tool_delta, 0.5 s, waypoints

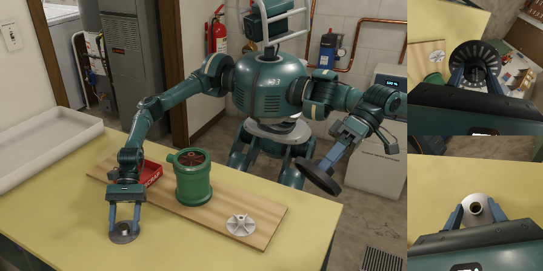R -253 710 678, -3 61 -79, -100 0 4, 56. L 252 465 603, -68 60 -43, -26 -74 -62, 46. Base. Camera 730, -2 52 85, 100 4 0

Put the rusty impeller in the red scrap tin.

R579450354503497498500 L500500500500500500490 B500500500
